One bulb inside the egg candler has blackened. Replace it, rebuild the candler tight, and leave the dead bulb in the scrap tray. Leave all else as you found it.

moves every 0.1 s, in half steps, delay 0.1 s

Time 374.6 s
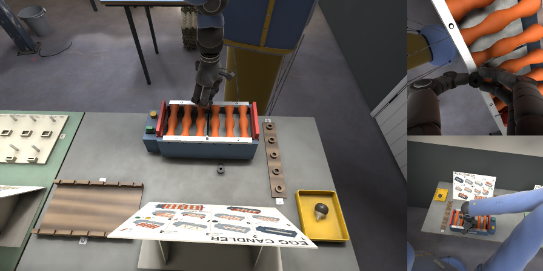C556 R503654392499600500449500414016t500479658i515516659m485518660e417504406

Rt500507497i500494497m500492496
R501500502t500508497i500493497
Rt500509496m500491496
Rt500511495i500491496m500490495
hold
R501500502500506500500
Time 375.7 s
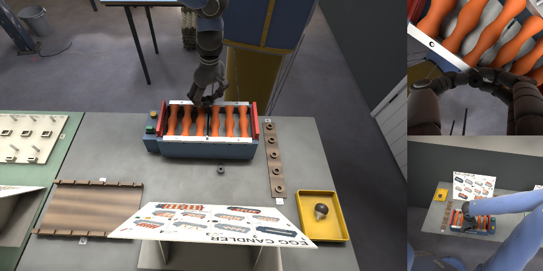C556 R503654392500600500404500471016t500478658i515516659m485517659e416505406

R501500502498594501500
R503500503498594501500e493506501
R503498503500594500500
R503498503500594500500e490508504
R503500503498594501500
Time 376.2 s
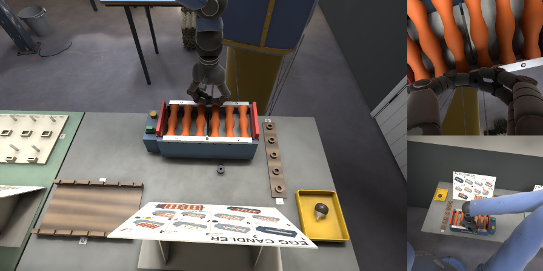C556 R503654392500600500413500549016t500478658i515516659m485517659e416506406

R503500503498594501500e493508501
R504500505498594501500
R504500505500596500500e493508501
R504500505500594500500
R504498505498594501500e493508501
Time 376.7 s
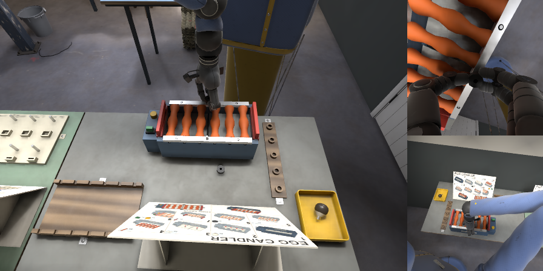C556 R502654392500600500484500599016t500478658i515516659m485517659e415507406

R505498503498594501500e493506501
R505500503500594500500
R505500503500594500500e493508501
R505498503500594500500
R505498503498594501500e496506501
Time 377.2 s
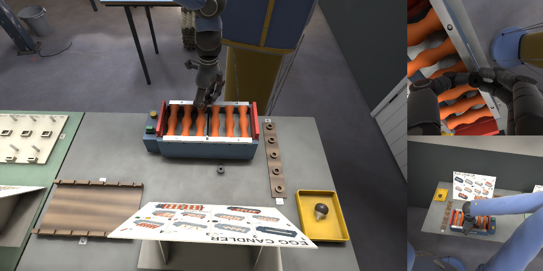C556 R502654392500600500573500568016t500478658i515515659m485517659e414508406

R504500502498594501500
R506498500500594500500e496506501
R506498500500594500500
R506500500500594500500e494508500
R506498500500596500500
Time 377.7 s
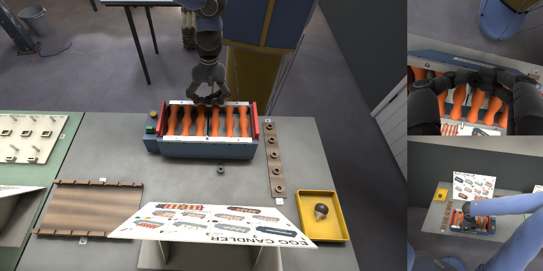C556 R502654393500600500599500485016t500478658i515515659m485517659e414509406

R506498500498594501500e493508501
R504498499498594501500
R504498499500594500500e493506504
R503500500500594500500
R503498500498594501500e494506502
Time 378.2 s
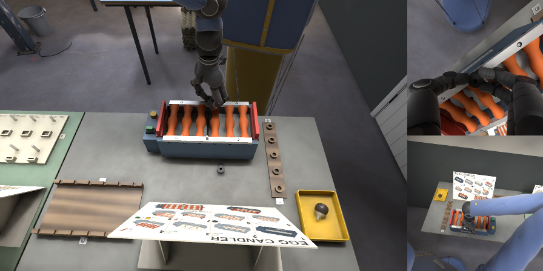C556 R502655393500600500558500418016t500478658i515515659m485517659e413510406

R503498500498582501500
R503498500500546500500
R503498500
R503498500500502500500
hold
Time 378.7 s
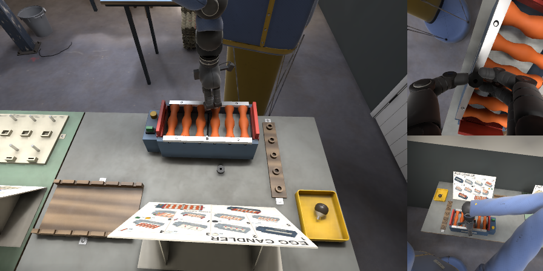C556 R503654393500600500523500403016t500478658i515515659m485517659e413511406

Rt500510496i500493497m500492496
Rt500507498i500495498m500494498
R503498500500498500500t500502499i500499499m500498499
Rt500499500i500501500m500501500
R503500500500496500500t500498500i500502500m500502500
R503500500500492500500t500497500i500503500m500503500
R503500500500486500500t500495500i500507500m500506500e497498503
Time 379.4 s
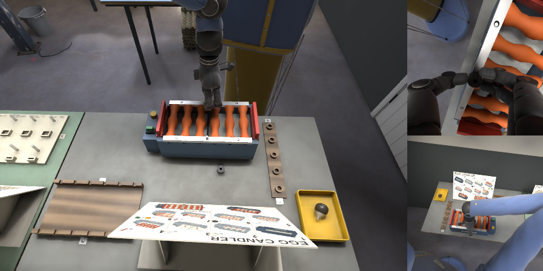C556 R503655392500600500526500404021t500475659i515518660m485519659e413511406

R501498502500470500500t500492501i500512500m500510500
R503498503500440500500t500496499i500509500m500507500
R503498503500416500500t500499499i500505500e497500503
R503498500500406500500
R504498502500404500500t500501500e498498504
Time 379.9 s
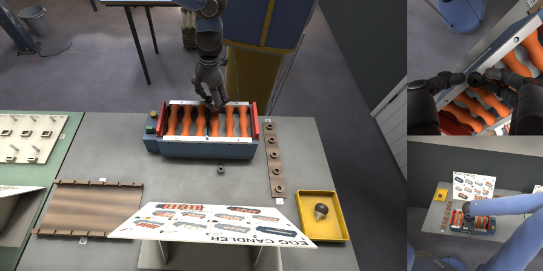C556 R503655392500600500582500443036t500470658i515528660m485528660e413510406

R504498502500406500500
R503496500500406500500e498496504
R501498502500404500500
R501498502500404500500
R503498500500404500500e495498504
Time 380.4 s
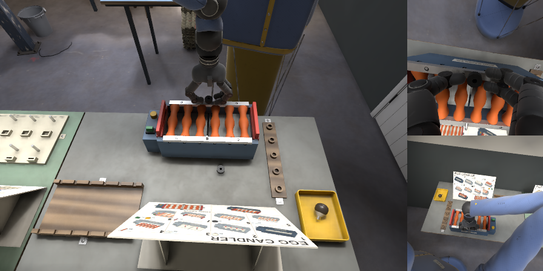C556 R503655392500600500597500522036t500470658i515528660m485528660e413510406

R503498500500406500500
R504498502498406501500e501498502
R503498503500406500500
R501496502500406500500e497498505
R503496500500404500500
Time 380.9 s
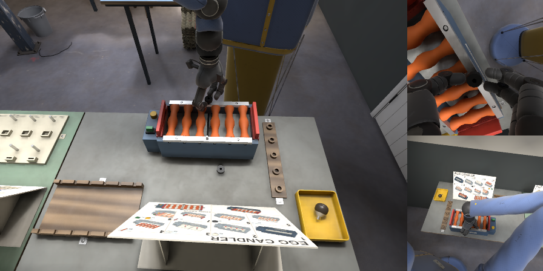C556 R502654392500600500533500594035t500470658i515528660m485528660e414508406

R503498500500404500500e500498503
R503500500500406500500
R503498500500406500500
R503498503500406500500e500498503
R503498503500406500500
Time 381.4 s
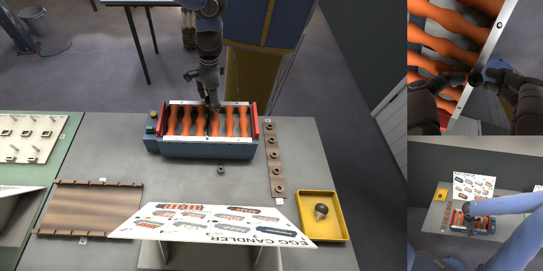C556 R503655392500600500453500588035t500470658i515528660m485528660e415507406

R501498502500404500500
R501498502500404500500e498500504
R503498500500406500500
R504496502500406500500e500498503
R503496500500404500500
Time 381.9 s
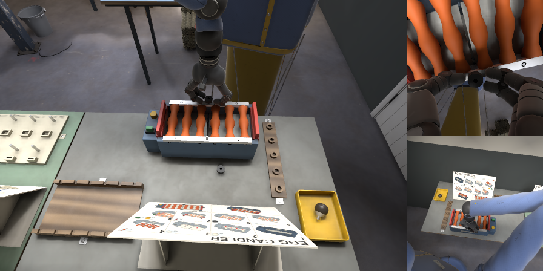C556 R503655392500600500401500516036t500470658i515528660m485528660e416506406

R501498502500404500500e495500504
R501498502500406500500
R503498500500406500500e497498503
R504498502500406500500
R504498502500408500500e497500503
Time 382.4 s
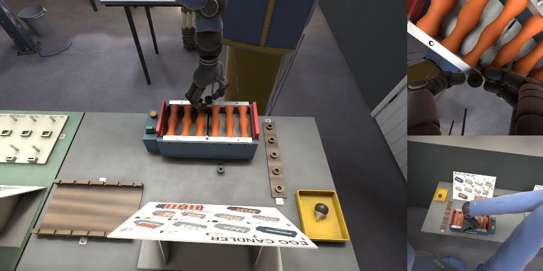C556 R503655392500600500433500426036t500470658i515528660m485528660e417505406

R501498502500438500500
R501496502500476500500
hold
R503498500
hold
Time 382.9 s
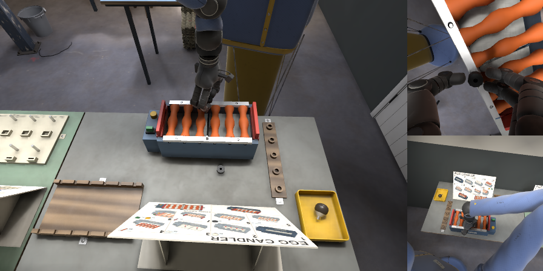C556 R502655392500600500449500414035t500470658i515528660m485528660e417504406

hold
hold
R504500502
hold
R503498500
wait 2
Rt500505500i500495500m500496500
hold
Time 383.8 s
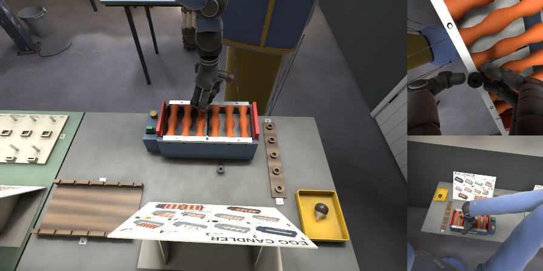C556 R503655392500600500449500414034t500471658i515527660m485527660e417505406

Rm500496500
Rt500503500i500495500m500496500
Rm500496500
Rt500498500i500495500m500496500
Ri500495500m500496500
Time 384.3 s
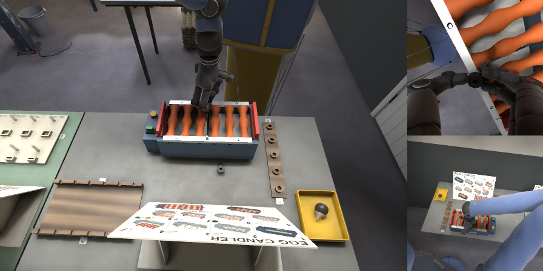C556 R503655392500600500449500414023t500475658i515520660m485521660e417505406

Ri500495500m500496500
Ri500495500m500496500
Rt500503500i500499500m500499500
Rt500507498i500497498m500497498
Rt500511495i500494496m500493496
R503498503500514500500t500512494i500491495m500491495
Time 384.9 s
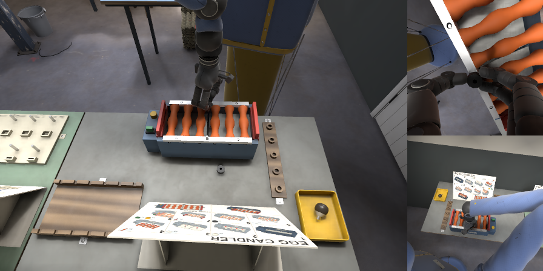C556 R503655392500600500449500414018t500476658i515516660m485518660e417505406

R503498503500552500500t500510495
R503496500498582501500t500511495i500490496m500490496e496504501
R503496500498592501500
R504496502500592500500e493504504
R503498503500592500500t500511495
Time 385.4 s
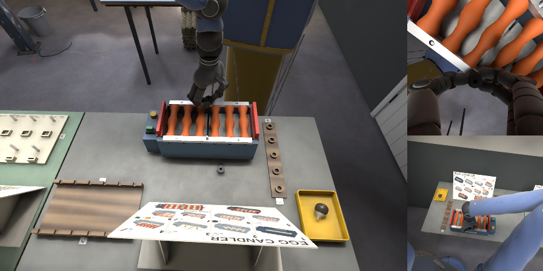C556 R503655392500600500405500468016t500478658i515515660m485517659e416505406

R503498503500594500500e493506504
R503498503500594500500
R503498503498592501500
R503498503498592501500e494506502
R504498502500594500500
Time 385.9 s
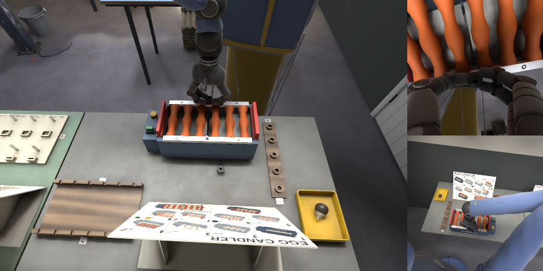C556 R502655392500600500416500554016t500478658i515515660m485517659e416507406

R504498502500594500500e493506504
R504498502500592500500
R505498503498592501500e494506500
R505498503498594501500
R505498503500594500500e491506502
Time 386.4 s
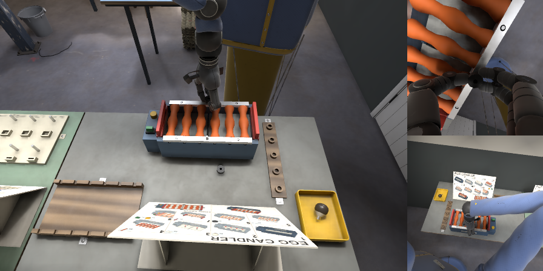C556 R502655392500600500490500599016t500478658i515515660m485517659e415508406

R504498502500592500500
R504498502498592501500e496506501
R506498500498592501500
R506498500500594500500e491506502
R506498500500594500500
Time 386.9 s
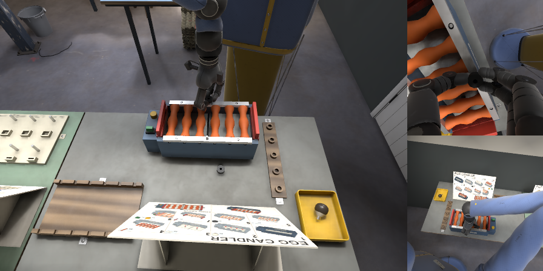C556 R502655392500600500565500576016t500478658i515515660m485517659e414509406

R506498500500592500500e496506501
R506498500500592500500
R506498500498594501500
R504498499498594501500e496506501
R504498499500592500500
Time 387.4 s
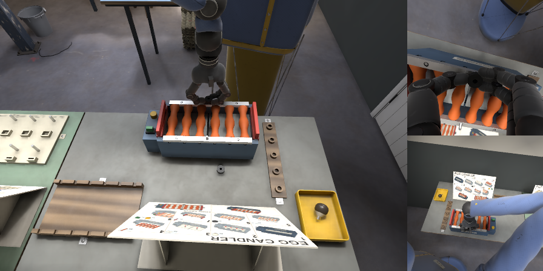C556 R502655392500600500599500488016t500477658i515515660m485517659e414510406

R504498499500592500500e494506502
R504498499500592500500
R504498499500594500500e496506501
R503498500500594500500
R503498500500592500500e495506504
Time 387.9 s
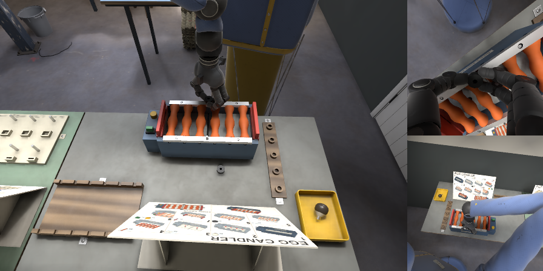C556 R503655392500600500553500415016t500477658i515515660m485517659e413511406

R503498500500570500500
R503498500500534500500
hold
hold
Rt500509496i500493497m500493498
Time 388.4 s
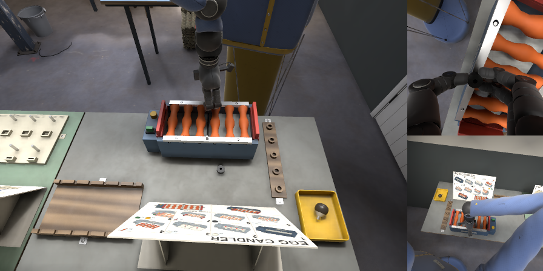C556 R503655392500600500523500403016t500477658i515515660m485517659e413511406

R503498500500498500500t500503499i500497499m500498499
R503498500500496500500t500499500i500501500m500501500
R503498500501494502500t500498500i500502500m500502500
R503498500501486502500t500497500i500503500m500503500
R503498500500474500500t500496500i500504500m500504500
R503498503500446500500t500492501i500512500m500510500
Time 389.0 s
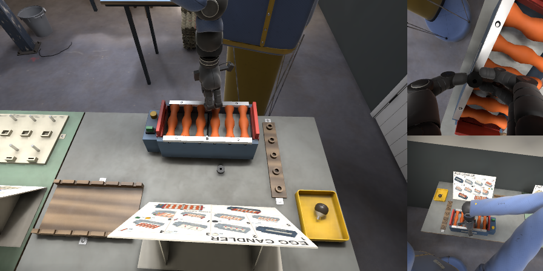C556 R503655392500600500531500405022t500474659i515518660m485519660e413511406

R503498503500418500500t500494500i500510500e497498503
R503498500500408500500t500499500m500505500
R503498500500406500500m500502500e498498504
R503498503500404500500t500502500
R503498503500404500500e495500504
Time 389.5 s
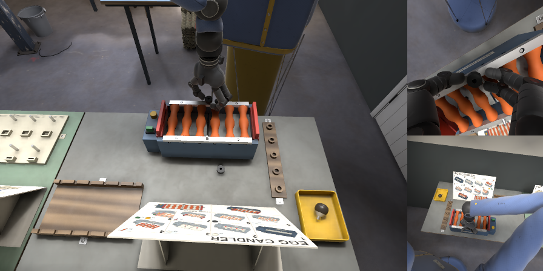C556 R503655392500600500590500456036t500469659i515528660m485528660e413510406

R503498500500406500500t500501500
R503498500500406500500e500498503
R503498500500404500500
R503496500500404500500e500500503
R501496502500406500500
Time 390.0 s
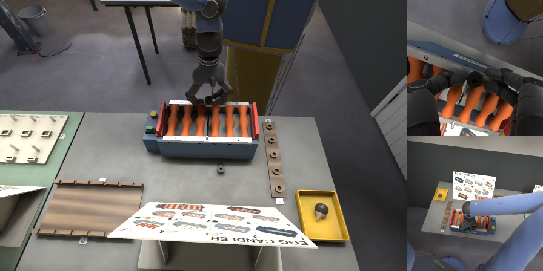C556 R503655392500600500585500553035t500470659i515528660m485528660e414509406

R501498502500406500500e500498503
R503498503500406500500
R504498502500406500500e500498503
R503498500500404500500
R503498500500404500500e497500503
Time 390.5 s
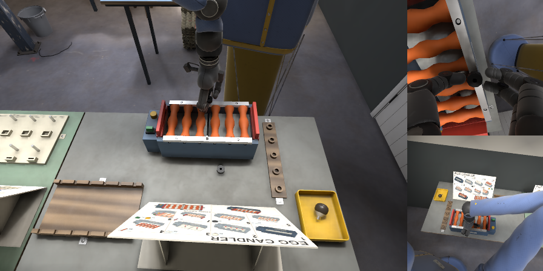C556 R503655392500600500510500600035t500470659i515528660m485528660e415508406

R501498502500406500500
R501498502500406500500e498498504
R504498502500404500500
R504498502500404500500
R501498502500406500500e495500504
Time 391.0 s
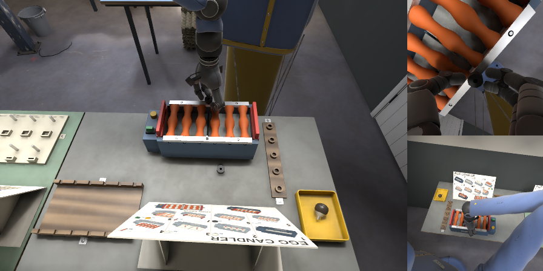C556 R503655392500600500427500568035t500470659i515528660m485528660e415507406

R501498502500406500500
R503496500500404500500e498498504
R503498500500404500500
R503498500500406500500e497498503
R503498503500406500500
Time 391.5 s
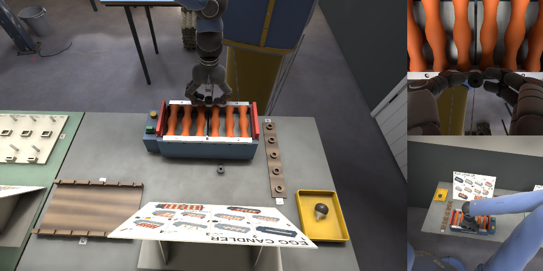C556 R503655392500600500401500483035t500470659i515528660m485528660e416506406

R503498503500406500500e498498504
R503498500500406500500
R503496500500404500500e497496505
R501498502500430500500
R504498502500470500500
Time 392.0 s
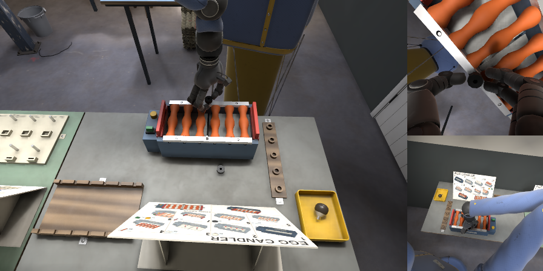C556 R503655392500600500443500418035t500470659i515528660m485528660e417504406

hold
hold
R501498502t500501500i500499500m500499500
Rt500505500i500495500m500495500
hold
Rt500504500i500495500m500495500
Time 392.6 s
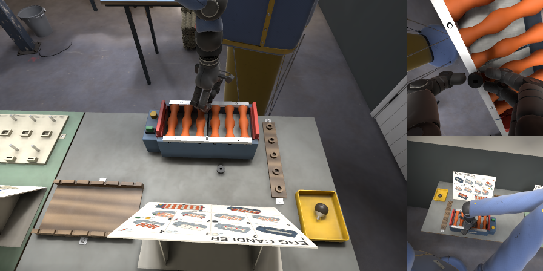C556 R503655392500600500449500414028t500474659i515525660m485525660e417505406

Rt500503500i500495500m500495500
Ri500495500m500495500
Rt500498500i500495500m500495500
Ri500495500m500495500
Ri500495500m500501500
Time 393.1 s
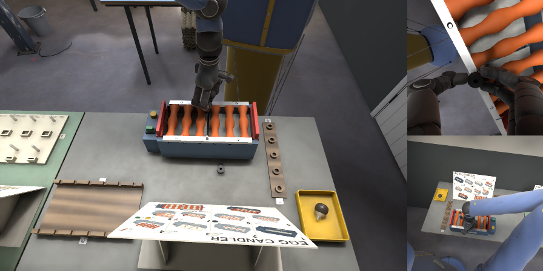C556 R503655392500600500449500414021t500474659i515518660m485519660e417504406

Rt500501500i500499500m500499500
Rt500506498i500497498m500496498
Rt500510495i500494496m500492496
Rt500509496
R503496500500524500500t500509496i500493497m500492497
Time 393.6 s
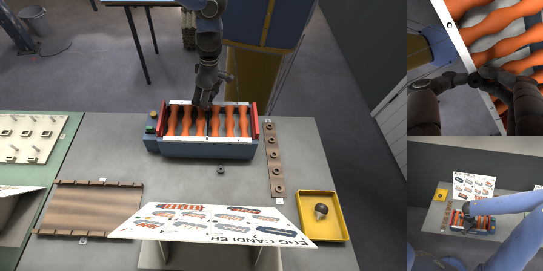C556 R503655392500600500449500414017t500477658i515516659m485517659e417505406

R503496500500564500500
R503496500500588500500i500493497e493506504
R503496500498592501500t500510495i500492496m500491496
R504496502498592501500t500512494i500491495m500490495e496504501
R504496502500592500500
